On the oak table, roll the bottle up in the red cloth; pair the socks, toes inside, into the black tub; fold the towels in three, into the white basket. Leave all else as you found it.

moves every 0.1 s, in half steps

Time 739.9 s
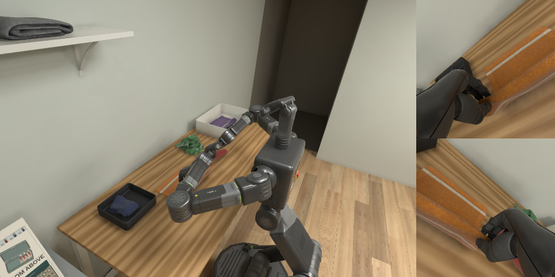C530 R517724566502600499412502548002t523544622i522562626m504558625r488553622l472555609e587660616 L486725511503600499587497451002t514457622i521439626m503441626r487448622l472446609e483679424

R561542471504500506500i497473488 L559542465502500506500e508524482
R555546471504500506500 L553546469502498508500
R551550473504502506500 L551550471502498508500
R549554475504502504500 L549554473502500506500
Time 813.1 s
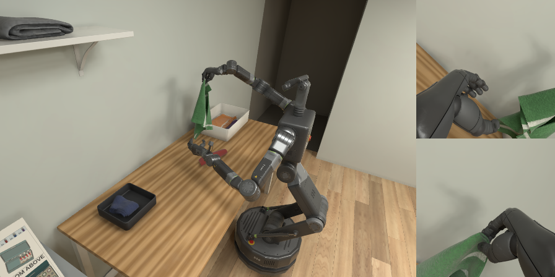C530 R501627667459588523423453543001t516539624i521555627m505556625r487547621l472549609e603634677 L493706597502500600600500498059t515491624i521416625m504416625r487415622l472413609e566713488

hold
hold
hold
hold
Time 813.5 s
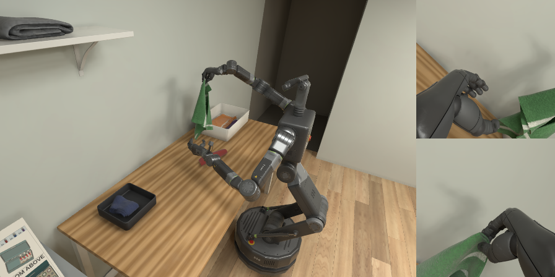C530 R501627667459588523423453543001t516539624i521555627m505556625r487547621l472549609e603634677 L493706597502500600600500498059t515491624i521416625m504416625r487415622l472413609e566713488

hold
hold
hold
hold
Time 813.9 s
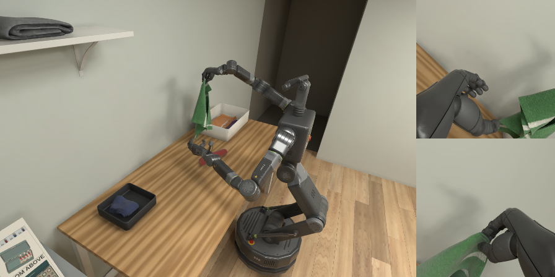C530 R501627667459588523423453543001t516539624i521555627m505556625r487547621l472549609e603634677 L493706597502500600600500498059t515491624i521416625m504416625r487415622l472413609e566713488

hold
hold
hold
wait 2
R508498502500504500500 L506492506502502494500r500501500
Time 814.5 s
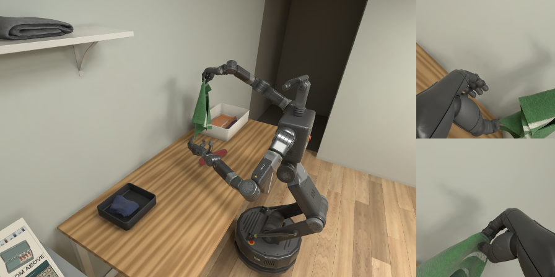C530 R501627667459588523423453543001t516539624i521555627m505556625r487547621l472549609e603634677 L493706597502500600600500498059t515491624i521416625m504416625r487415622l472413609e566713488

R510498502500506500500 L512488512504504488500t500499500l500501500
R512498500500508500500 L516484518506506482500i500501500
R512500500498510500500 L518482520508506480500i500499500
R514500500498512498500 L518478522508506478500t500495500i500502500m500501500
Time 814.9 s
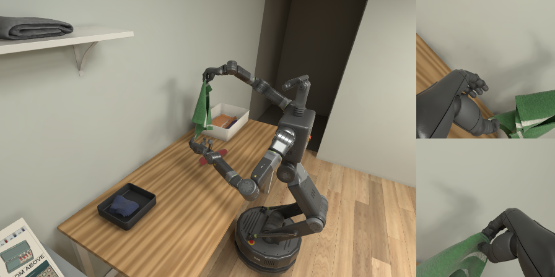C530 R502627667460588524425453547001t516539624i521555627m505556625r487547621l472549609e602633677 L495704599505496600599490495059t515490624i521416625m504416625r487416622l472414609e565712489

R514502500498512498500 L520478522507508476500t500499500r500501500l500501500
R514502500498512498500 L523478524509508474500t500495500i500503500m500502500e484482500
R514502500498514500500 L523476524509508472500t500501500i501500500m501500500r500501500e484484502
R516500500498514500500 L525476525509510470500i500501500m500501500e486490506
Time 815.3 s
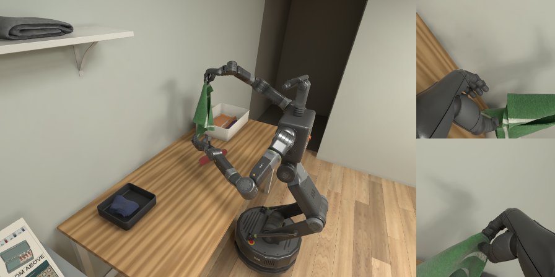C530 R504628667463589526428455553001t516539624i521555627m505556626r487547621l472549609e602633675 L499700603508490599596475490054t515487625i521418626m504417625r487416622l472415609e562710490

R518500500498516498500 L527472527511510468500m500501500r500501500e484494510
R518500500498516498500m499486493 L529472529511510466500t500501500e486498512
R518502500498516498500 L529472531511510466500r500501500l500501500
R518502500498516498500 L529470533511512464500
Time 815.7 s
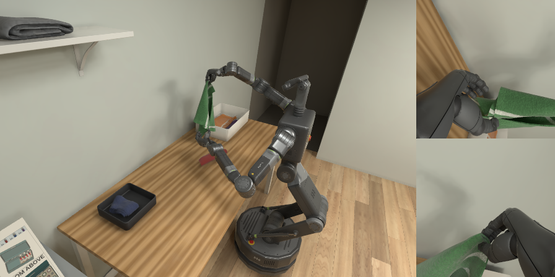C530 R507628667467590529434456561001t515539624i521555627m502556625r487547621l472549609e601632674 L504694609511480597586454481055t515488624i521419626m504418625r487417622l472416609e560710492

R518502500498518498500 L531470533511512464500t500499500r500501500
R518502500498518498500 L531468533511512464500i500501500m500501500
R518502500498518498500 L531468533513512462500t500499500i500501500m500501500r500501500l500501500
R518504500498518498500 L531468533513512462500t500495500i500503500m500502500r500501500
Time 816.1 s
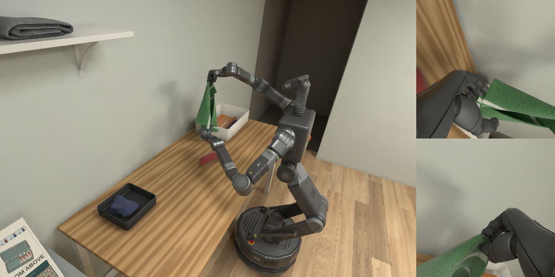C530 R510629667472591531441458569001t514539624i521555627m501555625r487547621l472549609e601631671 L509689615513470594571436470053t515487625i521419626m504419625r487418622l472417609e557711497

R520504500498520498500 L533470533513512462500t500499500i500501500r500501500
R520504500498520498500 L533468535511512462500t500495500i500503500m500502500r500501500
R520502500498518498500 L533468535511512462500t500501500i500500499m500501500r500501500l500501500
R518502500498518498500 L533468535511510462500i500500499
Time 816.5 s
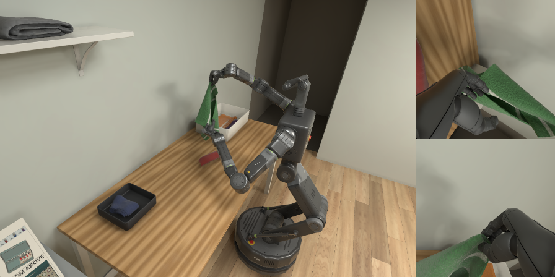C530 R513631667477592533450460577001t514539624i521555627m501555625r487547621l472549609e599630668 L515683621510459591549423460048t515484625i521422625m504421625r487419622l472418609e555713503

R518502500498518498500 L535470533513512462500i500499500r500501500
R518502500498518498500 L533470533513512462500t500501500
R520502500496518498500e498492484 L531470533513512464500t500499500r500501500
R518502500496518498500e500492484 L531470533511510464500t500499500i500501500m500501500
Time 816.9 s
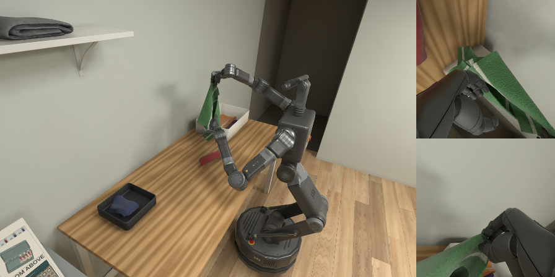C530 R516632666482592534459462583001t514539624i521555627m501555625r487547621l472549609e598629666 L520677627505450586525417450050t515486625i521421625m504421625r487420622l472418609e553715510

R518502502498518500500 L533470531511510464500i500501500m500501500r500501500l500501500
R516502502498516498500 L531472529511510466500t500495500i500503500m500502500
R516502500498516498500e500492484 L529474529511510468500t500499500i500500501m500501500r500501500l500501500
R516502500498514498500e502488486 L527474529509510470500i500501500r500501500
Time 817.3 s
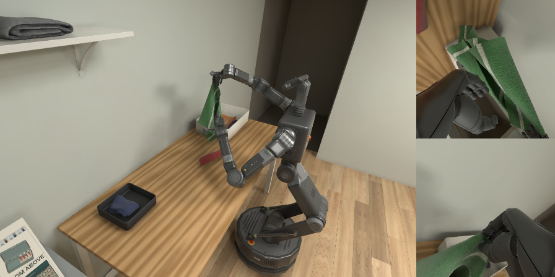C530 R519633667487593534468463587001t514539624i521555627m501555625r487548621l472549609e598628663 L525672633498443582502418443045t515482625i521422625m504422625r487421622l472419609e552718517

R516500500498514498500e502490486 L529474527509510470500r500501500l500501500
R516500502498514500500e502490488 L527476525509508472500r500501500
R514500502498514500500e502490486 L527476523509508474500t500499500i500501500r500501500l500501500
R514502500498512500500e504486488 L525476523507508476500t500499500m500501500e528544571
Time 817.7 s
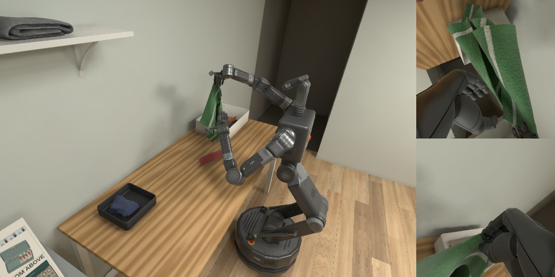C530 R521633666490593534476464590001t514539624i521555627m501555625r487548621l472549609e598626661 L529667637491439579483423438046t515484625i521423625m504422625r487422622l472420609e552719524

R512500500498510498500e504484486 L522478522508508478500r500501500l500501500e559570613
R512500500498508498500e504484488 L518482520508506480500e579574632
R510498502498508500500e504488488 L514486516506504484500e573552618
R508498502500506500500e502492492 L510492508504502490500e548528575
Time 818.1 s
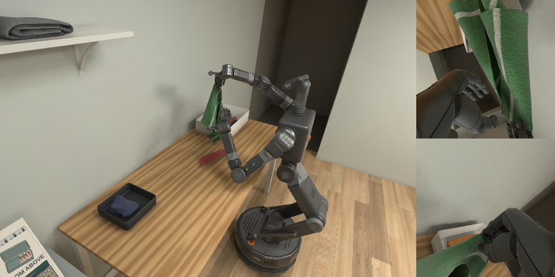C530 R523634666493594533481466592001t514539624i521555627m501555625r487548621l472549609e599623659 L532664641486437576470429436044t515483625i521424625m504423625r487423622l472421609e564731545

hold
hold
hold
hold
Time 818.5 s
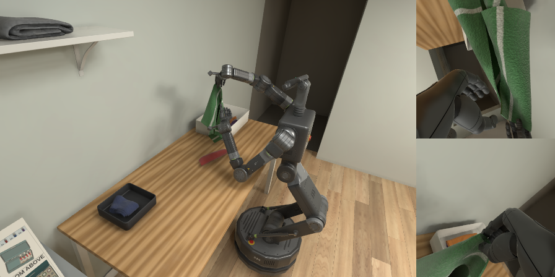C530 R523634666494594534482466592001t514539624i521555627m501555625r487548621l472549609e599623658 L533664641485437576469430436044t515483625i521424625m504423625r487423622l472421609e567733549

hold
hold
hold
hold
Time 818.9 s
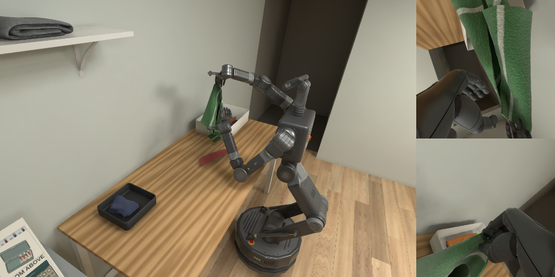C530 R523634666494594534482466592001t514539624i521555627m501555625r487548621l472549609e599623658 L533664641485437576469430436044t515483625i521424625m504423625r487423622l472421609e567733549

hold
hold
hold
hold
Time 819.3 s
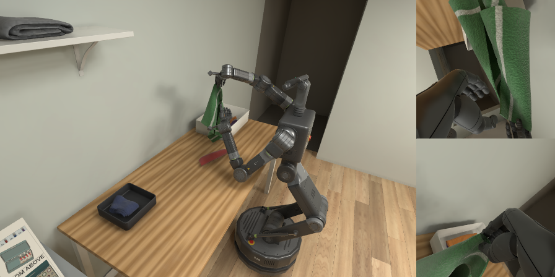C530 R523634666494594534482466592001t514539624i521555627m501555625r487548621l472549609e599623658 L533664641485437576469430436044t515483625i521424625m504423625r487423622l472421609e567733549

hold
hold
hold
hold
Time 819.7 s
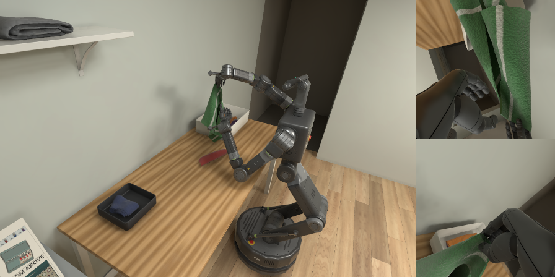C530 R523634666494594534482466592001t514539624i521555627m501555625r487548621l472549609e599623658 L533664641485437576469430436044t515483625i521424625m504423625r487423622l472421609e567733549

hold
hold
hold
hold
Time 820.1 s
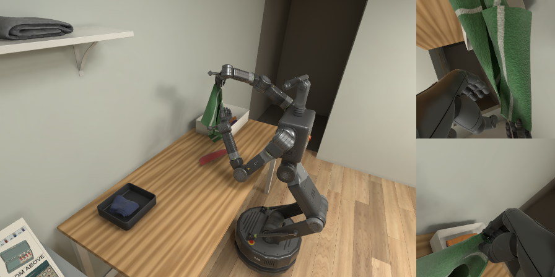C530 R523634666494594534482466592001t514539624i521555627m501555625r487548621l472549609e599623658 L533664641485437576469430436044t515483625i521424625m504423625r487423622l472421609e567733549

hold
hold
hold
hold
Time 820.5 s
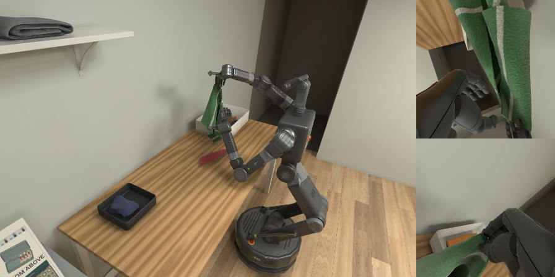C530 R523634666494594534482466592001t514539624i521555627m501555625r487548621l472549609e599623658 L533664641485437576469430436044t515483625i521424625m504423625r487423622l472421609e567733549

hold
hold
hold
hold
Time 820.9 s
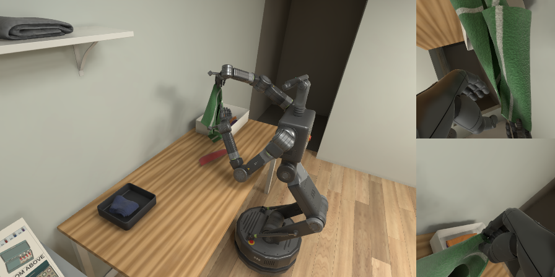C530 R523634666494594534482466592001t514539624i521555627m501555625r487548621l472549609e599623658 L533664641485437576469430436044t515483625i521424625m504423625r487423622l472421609e567733549

hold
hold
hold
hold
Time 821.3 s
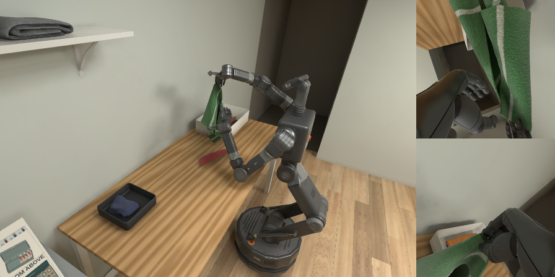C530 R523634666494594534482466592001t514539624i521555627m501555625r487548621l472549609e599623658 L533664641485437576469430436044t515483625i521424625m504423625r487423622l472421609e567733549

hold
hold
hold
hold
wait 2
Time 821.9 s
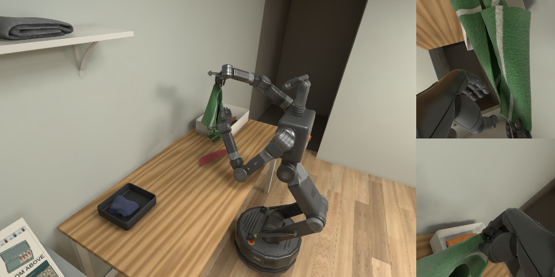C530 R523634666494594534482466592001t514539624i521555627m501555625r487548621l472549609e599623658 L533664641485437576469430436044t515483625i521424625m504423625r487423622l472421609e567733549

hold
hold
hold
hold
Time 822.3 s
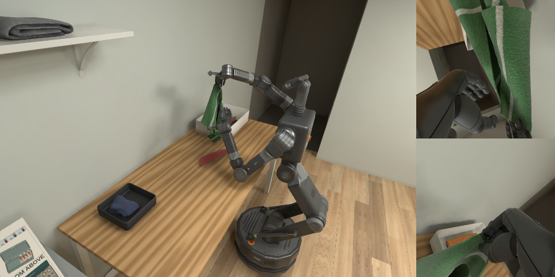C530 R523634666494594534482466592001t514539624i521555627m501555625r487548621l472549609e599623658 L533664641485437576469430436044t515483625i521424625m504423625r487423622l472421609e567733549

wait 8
L504496506502506494500
L504494512506512488500t500499500i500501500r500501500e490494500
L504490516510518480500m500501500e482488494
L504490518512522478500e478486490
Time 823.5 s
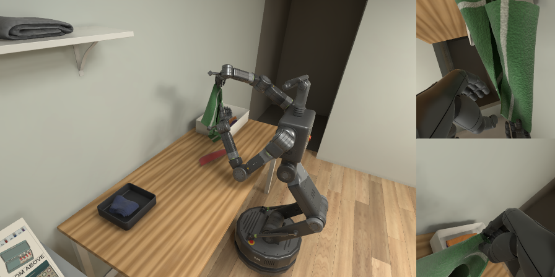C530 R523634666494594534482466592001t514539624i521555627m501555625r487548621l472549609e599623658 L533663643486436575462433436044t515483625i521424625m504423625r487423622l472421609e565732549

L506490520513526474500e476484491
L504490522513526472500l500501500e476482493
L507490524513528472500e476480497
L507486524513528472500e478480504
